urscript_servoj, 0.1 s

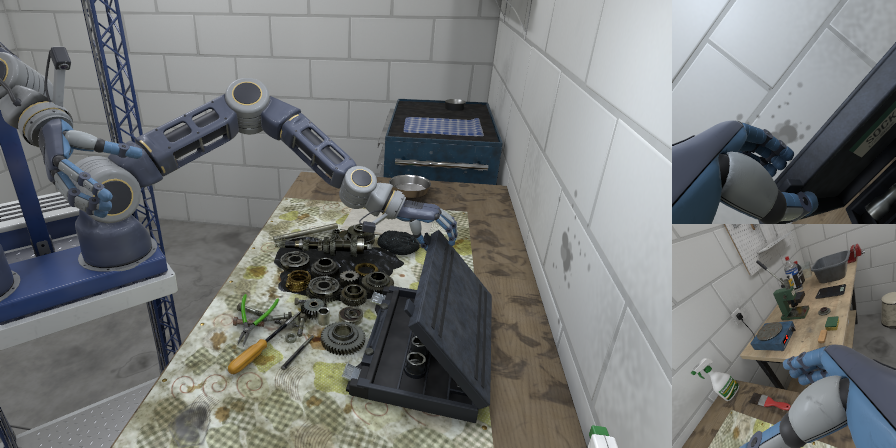R joints 15 -17 43 127 -30 6 133, 592 109 482, 50 77 -40, 75 -61 -25, 81, tips 13 -10 103, 18 89 104, 3 90 105, -11 90 102. L joints 97 67 59 91 8 -20 -64, 606 713 191, 40 34 -85, -66 -54 -52, 37, tips 13 -14 105, 17 -64 105, 4 -64 105, -10 -64 102. Torso joints 628. Camera 1244 6 717, -73 50 -46, 56 83 0
servoj([0.2668, -0.3029, 0.7421, 2.2222, -0.5302, 0.1012, 2.3137]) # right
rq_move(0) # right
set_thumb([0.013, -0.010, 0.103]) # right
set_index([0.018, 0.089, 0.104]) # right
set_middle([0.003, 0.090, 0.105]) # right
set_ring([-0.011, 0.090, 0.102]) # right
servoj([1.6894, 1.1747, 1.0239, 1.5884, 0.1386, -0.3556, -1.1084]) # left
rq_move(138) # left
set_thumb([0.013, -0.014, 0.105]) # left
set_index([0.017, -0.064, 0.105]) # left
set_middle([0.004, -0.064, 0.105]) # left
set_ring([-0.010, -0.064, 0.102]) # left
set_torso([0.628])

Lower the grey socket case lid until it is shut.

servoj([1.7951, 1.2643, 1.0797, 1.7137, -0.0005, -0.4543, -1.1044]) # left
rq_move(119) # left
set_thumb([0.013, -0.010, 0.105]) # left
set_index([0.017, -0.067, 0.105]) # left
set_middle([0.004, -0.068, 0.105]) # left
set_ring([-0.010, -0.068, 0.102]) # left
